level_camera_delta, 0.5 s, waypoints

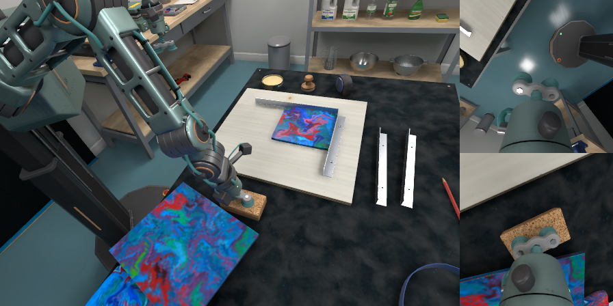R -47 543 355, 29 95 7, 81 -21 -55, 0. L -265 313 818, 3 100 -8, -100 3 -4, 40. Camera 1472, -11 71 69, 99 15 0

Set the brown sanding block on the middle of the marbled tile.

R512455515501500498500 L500500500
